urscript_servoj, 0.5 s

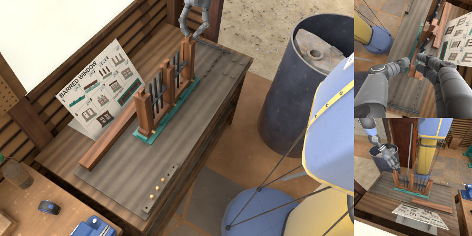R joints 101 64 -115 106 -56 22 126, 697 -351 393, -3 47 -88, 99 14 4, 14, tips 0 -19 177, 15 17 178, -15 17 178. Torso joints 936. Base. Camera 345 604 1239, 22 -51 -83, -91 -41 0
servoj([1.7596, 1.1188, -2.0087, 1.8490, -0.9786, 0.3866, 2.1952])
rq_move(232)
set_thumb([0.000, -0.019, 0.177])
set_index([0.015, 0.017, 0.178])
set_middle([-0.015, 0.017, 0.178])
set_torso([0.936])
set_base([0.000, 0.000, 0.0000])

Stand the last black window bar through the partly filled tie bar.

servoj([1.6732, 1.4410, -2.0312, 2.0529, -0.7178, 0.0447, 1.7553])
set_base([0.000, 0.000, -0.0004])
